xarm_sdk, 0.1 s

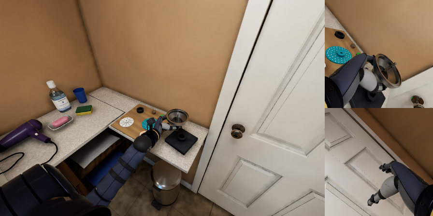R 519 -397 474, 98 22 2, 21 -96 18, 96, tips 15 -12 123, 21 106 124, 4 106 125, -13 107 122, -28 104 102. L 577 261 121, 77 -60 -21, -61 -79 4, 58, tips 15 -10 124, 24 -84 126, 6 -82 125, -10 -43 56, -22 -42 50. Base. Head 33 38. Camera 123 47 596, 66 43 -61, 55 -84 0
right.set_servo_cartesian([518.8, -396.9, 473.6, 84.0, -79.8, 108.7])
right.set_gripper_position(850)
right.move_thumb(14.9, -12.0, 123.1)
right.move_index(21.1, 105.7, 124.2)
right.move_middle(3.9, 106.3, 125.3)
right.move_ring(-12.6, 106.7, 121.6)
right.move_little(-28.2, 104.4, 102.2)
left.set_servo_cartesian([577.5, 261.3, 120.7, 168.0, -77.8, -25.6])
left.set_gripper_position(513)
left.move_thumb(14.6, -9.7, 124.2)
left.move_index(23.8, -83.5, 125.7)
left.move_middle(5.9, -81.9, 125.0)
left.move_ring(-9.9, -43.0, 55.6)
left.move_little(-21.9, -42.0, 50.5)
base.move(0.0, 0.0, 0.0)
head.move(33.1, 37.8)

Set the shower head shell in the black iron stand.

right.set_servo_cartesian([518.6, -396.8, 473.7, 84.0, -79.8, 108.6])
left.set_servo_cartesian([572.6, 237.7, 113.3, 166.3, -78.2, -24.8])
left.set_gripper_position(383)
left.move_thumb(18.6, -40.7, 118.2)
left.move_index(23.1, -68.7, 124.5)
left.move_middle(5.8, -67.7, 122.1)
left.move_ring(-10.0, -43.3, 55.5)
left.move_little(-21.6, -42.0, 50.4)
